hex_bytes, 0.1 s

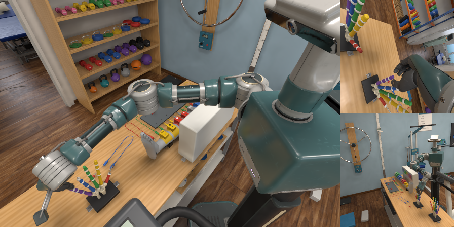R -363 589 261, 12 95 28, -99 11 6, 19, tips 15 30 124, 21 64 126, 4 64 126, -12 64 122, -28 66 109. Base. Camera 1577, 0 68 73, 100 1 0

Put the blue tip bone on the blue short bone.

72E83682780781A853CE7800800800800800800800800800800800800800800800800800800
